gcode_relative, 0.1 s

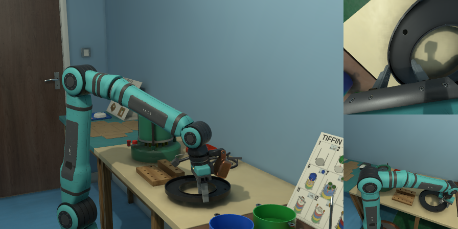R 232 -590 42, 8 -7 -99, 56 83 -1, 55. Camera -800 -1504 614, 68 71 -20, 72 -70 -2

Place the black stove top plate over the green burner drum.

G91 G1 X4.9 Y8.2 Z21.6 A0.1 B0.0 C0.8 S45.0
